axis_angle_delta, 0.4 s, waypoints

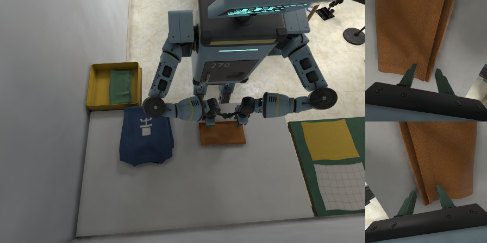R 284 -93 63, 8 1 -100, 100 -1 8, 51. L 285 92 63, 7 0 -100, -100 1 -7, 48. Base. Camera 658 -280 1114, -35 3 -94, 6 100 1

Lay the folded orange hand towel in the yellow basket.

right position: -0.1 0.0 -1.9; rotation: 0.25 -0.93 -0.27 0.1
left position: -0.1 0.0 -1.9; rotation: 0.06 -1.00 0.00 0.5
base: 0.0 0.0 0.0
